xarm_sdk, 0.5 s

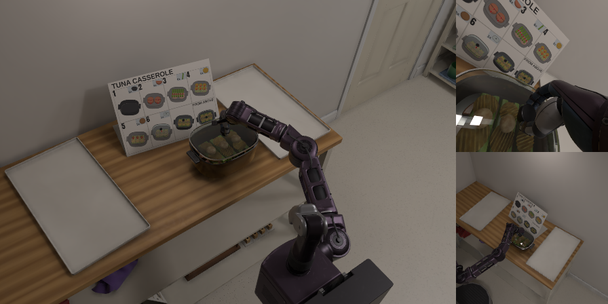R 687 -208 152, 0 0 -100, 93 -38 0, 30, tips 12 17 105, 20 58 106, 5 59 106, -9 36 47, -18 35 42. Base. Camera -289 558 1398, 52 -42 -74, -57 -82 6
arm.set_servo_cartesian([687.1, -208.2, 151.8, -179.9, 0.3, 67.7])
arm.set_gripper_position(311)
arm.move_thumb(12.1, 16.7, 104.6)
arm.move_index(19.9, 58.5, 105.7)
arm.move_middle(4.8, 59.1, 105.5)
arm.move_ring(-8.7, 36.2, 46.6)
arm.move_little(-18.3, 35.4, 42.4)
base.move(0.0, 0.0, 0.0)

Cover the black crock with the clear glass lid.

arm.set_servo_cartesian([686.6, -207.5, 134.5, -179.9, 0.2, 67.7])
arm.set_gripper_position(157)
arm.move_thumb(14.3, 38.8, 98.5)
arm.move_index(18.2, 46.5, 102.5)
arm.move_middle(4.7, 49.0, 102.2)
arm.move_ring(-8.8, 36.4, 46.3)
arm.move_little(-18.0, 35.4, 42.4)
base.move(-0.2, 0.0, 0.0)
